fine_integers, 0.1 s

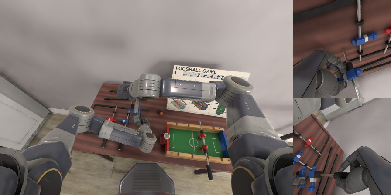R 439 82 259, 42 -11 -90, 25 97 0, 4, tips 13 33 124, 16 59 125, 7 44 63, -10 42 57, -21 38 54. L 443 56 84, 97 26 2, -4 8 100, 6, tips 9 -33 124, 25 -55 125, 5 -54 123, -10 -42 57, -21 -38 54. Base. Head 0 53. Camera 108 0 700, 60 0 -80, 0 -100 0
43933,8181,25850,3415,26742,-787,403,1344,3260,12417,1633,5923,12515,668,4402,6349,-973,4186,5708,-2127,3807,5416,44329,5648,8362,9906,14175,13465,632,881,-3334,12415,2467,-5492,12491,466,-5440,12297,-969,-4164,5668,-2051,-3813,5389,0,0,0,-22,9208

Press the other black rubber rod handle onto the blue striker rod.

43960,8193,26790,3422,26764,-745,0,1507,4069,12211,1719,5468,12394,660,4397,6362,-998,4110,5752,-2080,3806,5442,44306,5659,8413,9877,14165,13466,0,2163,-7166,10594,2003,-3862,11773,475,-4200,11698,-994,-4128,5650,-2024,-3807,5390,4,10,-1,-28,9205
